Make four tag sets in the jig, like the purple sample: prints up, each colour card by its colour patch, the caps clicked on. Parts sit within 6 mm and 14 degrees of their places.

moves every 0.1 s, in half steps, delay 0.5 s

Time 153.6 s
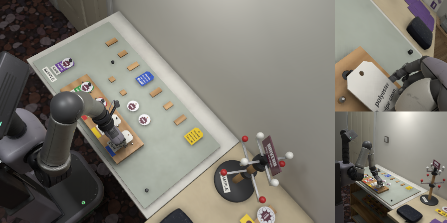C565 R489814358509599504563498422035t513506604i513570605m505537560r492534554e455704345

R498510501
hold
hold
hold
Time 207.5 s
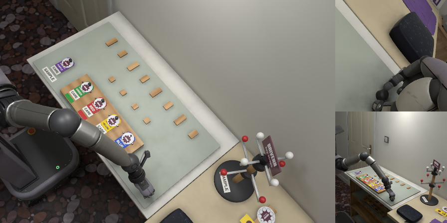C565 R518824308500600500563500422010t513523605i513554606m505536562r492534556e449730343

R499494503m500500498r500500498
R499486503
R498472501r500501499
R497458502m500500499
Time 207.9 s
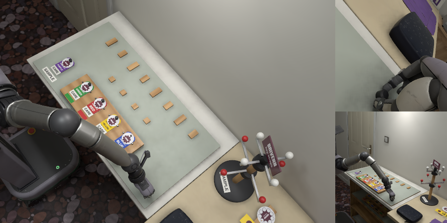C565 R518824308500600500563500422005t513526605i513551606m505536562r492534556e449729343

R495442510e477468500
R490434527
R481438558
R470448590
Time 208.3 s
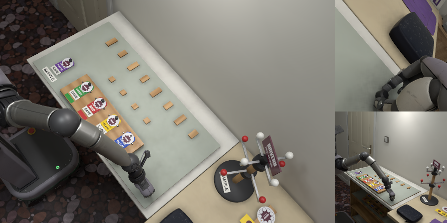C565 R518824308500600500563500422004t513526604i513550606m505536560r492534553e448729343

R462466616
R458480628
R455492632e485464603
R455498632
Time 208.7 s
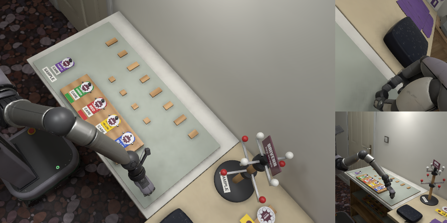C565 R517816310501600501563500422004t513526604i513550606m505536559r492535553e445725343

R455500634
R455500634
R456500629e474484581
R458498621e473488572
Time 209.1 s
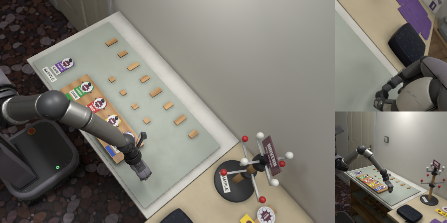C565 R513810325501600500563500422004t513526604i513550606m505536559r492535553e441716353

R465498600e477492558
R473500579
R483500550
hold
